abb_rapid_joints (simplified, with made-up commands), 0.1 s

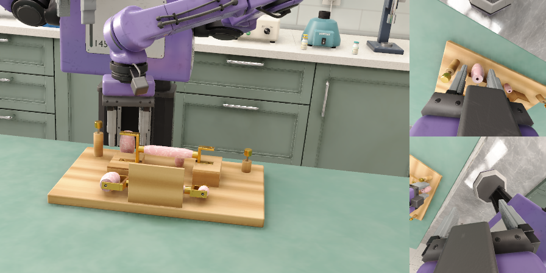R joints 147 39 79 123 105 109 -90, 291 -82 255, 0 0 -100, -72 -70 0, 94. L joints 115 26 64 97 86 88 49, 492 71 55, 0 0 -100, -20 98 0, 48. Torso joints 669. Camera 1467 230 437, -94 -1 -35, -4 100 7
T_ROB_R: MoveAbsJ [146.7,39.4,78.7,123.2,105.2,108.5,-89.8], v10, fine, tool0;
T_ROB_R: g_MoveTo 94.0;
T_ROB_L: MoveAbsJ [115.0,25.6,63.7,97.4,85.7,87.5,49.3], v10, fine, tool0;
T_ROB_L: g_MoveTo 47.8;
Set_torso [669.3];

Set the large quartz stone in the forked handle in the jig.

T_ROB_L: MoveAbsJ [113.8,25.5,63.4,97.7,85.0,86.0,50.5], v100, fine, tool0;
